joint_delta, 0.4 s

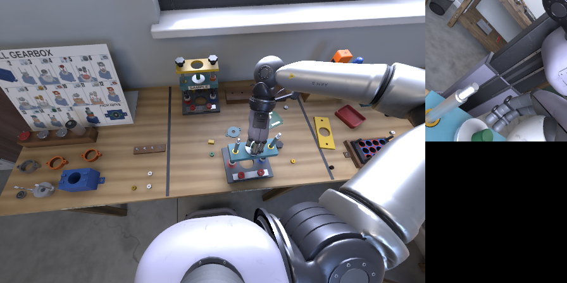R joints 125 56 51 117 137 89 63, 321 -158 167, 0 0 -100, -97 26 0, 29, tips 13 19 104, 20 61 105, 5 61 105, -9 34 55. Torso joints 813. Base. Head -6 63. Camera 114 -8 616, 45 -4 -89, -10 -99 0

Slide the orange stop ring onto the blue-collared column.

R520502509498518521507500t500500500i500500500m500500500r500500500 B500500500 E500499
